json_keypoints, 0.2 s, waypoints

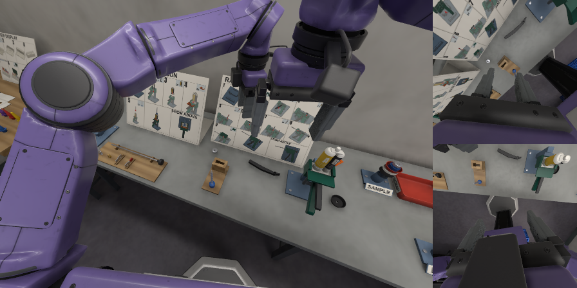R 348 -92 402, 0 0 -100, 0 -100 0, 94. L 528 -38 307, -1 0 -100, -97 -23 1, 46. Base. Camera 129 9 607, 64 6 -76, 9 -100 0
{"right": {"points": [348.2, -92.3, 521.9, 348.1, -35.4, 401.8, 348.0, -149.4, 401.9]}, "left": {"points": [528.5, -37.3, 426.5, 495.9, -45.2, 306.7, 559.8, -30.3, 306.3]}, "base": [0.0, 0.0, 0.000]}

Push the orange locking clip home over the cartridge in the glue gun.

{"right": {"points": [346.8, -93.9, 522.1, 347.0, -36.8, 402.2, 346.8, -150.8, 402.1]}, "left": {"points": [526.7, -39.8, 426.4, 494.2, -47.4, 306.5, 558.2, -32.6, 306.2]}, "base": [0.0, 0.0, 0.024]}
